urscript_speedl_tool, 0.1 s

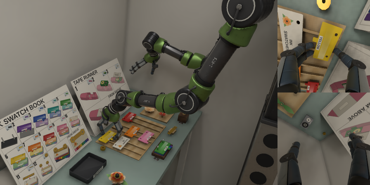R 83 643 1518, -37 90 23, -85 -22 -49, 126, tips 0 -75 146, 12 74 147, -12 74 147. L -69 833 1133, 0 100 0, -95 0 31, 53, tips 0 35 145, 12 -35 146, -12 -35 146. Base. Camera 1675, 4 46 89, 100 -9 0

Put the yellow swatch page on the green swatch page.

speedl(in_tool([0.000, 0.000, 0.000, 0.00, 0.00, 0.00]), a=5) # right
rq_move(0) # right
set_thumb([0.000, 0.000, 0.000]) # right
set_index([0.000, 0.000, 0.000]) # right
set_middle([0.000, 0.000, 0.000]) # right
speedl(in_tool([0.000, 0.000, 0.000, 0.00, 0.00, 0.00]), a=5) # left
rq_move(168) # left
set_thumb([0.000, 0.000, 0.000]) # left
set_index([0.000, 0.000, 0.000]) # left
set_middle([0.000, 0.000, 0.000]) # left
set_base([0.000, 0.000, 0.00])
